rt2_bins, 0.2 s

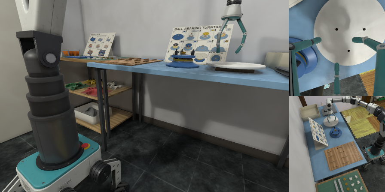R 609 -568 876, 0 0 -100, -81 -58 0, 97, tips 0 -55 200, 47 27 200, -47 27 200. Base. Camera -247 -604 879, 81 49 -33, 52 -85 2

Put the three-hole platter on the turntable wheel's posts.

0 129 110 121 128 128 128 113 128 128 128 128 128 128 128 128 128 128 128 128
